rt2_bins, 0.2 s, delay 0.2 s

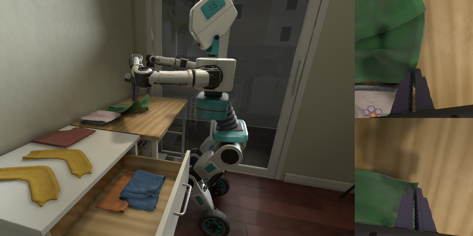R 550 -163 871, 11 0 -99, -99 -3 -11, 4. L 536 87 871, 12 0 -99, -99 -2 -12, 6. Base. Camera -18 1098 1163, 23 -91 -34, -97 -26 3

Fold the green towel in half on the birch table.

0 118 117 142 128 127 129 252 120 128 142 127 128 127 240 128 128 128
